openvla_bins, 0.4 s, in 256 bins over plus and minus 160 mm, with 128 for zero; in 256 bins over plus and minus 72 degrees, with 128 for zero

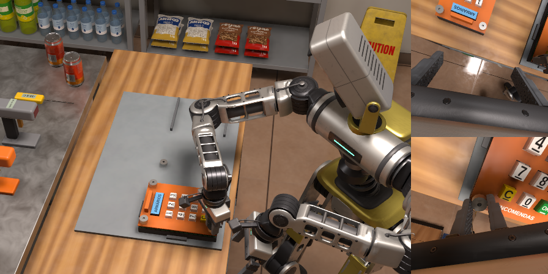R 19 257 1742, -3 71 70, -45 -64 62, 24. L 78 294 1468, -46 62 63, 3 -70 71, 110. Base. Camera 1472, 3 -71 -70

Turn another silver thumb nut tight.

128 128 128 125 188 187 29 128 128 128 128 128 128 255 128 128 128
